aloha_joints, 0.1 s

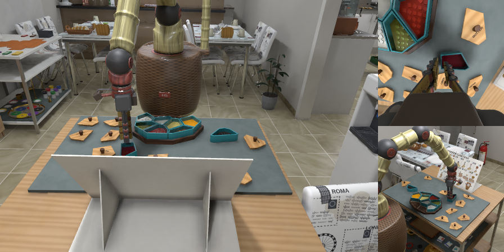R joints 7 34 33 77 -1 36 -115, 654 -77 74, 0 -1 -100, 95 32 -1, 15. Torso joints 301. Base. Camera 1496 195 599, -87 -4 -48, -7 100 3
[0.121, 0.592, 0.581, 1.342, -0.010, 0.623, -2.012, 0.11, 0.301, 0.000, 0.000, 0.000]

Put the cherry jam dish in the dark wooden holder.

[0.121, 0.607, 0.556, 1.363, -0.012, 0.609, -2.006, 0.11, 0.301, 0.000, 0.000, 0.000]
